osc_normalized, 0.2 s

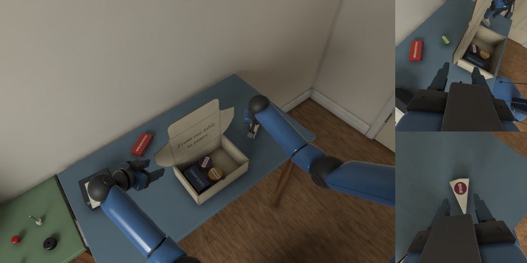R 707 -277 58, 28 -25 -93, -68 -73 0, 58. L 680 202 192, 29 -70 -65, -92 -39 0, 56. Base. Camera 165 273 1000, 55 -27 -79, -53 -84 -8

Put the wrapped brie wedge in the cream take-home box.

[0.000, 0.000, 0.000, 0.000, 0.000, 0.000, -0.23, 0.049, 0.002, 0.017, -0.060, -0.028, -0.117, -0.19, 0.000, 0.000, 0.000]
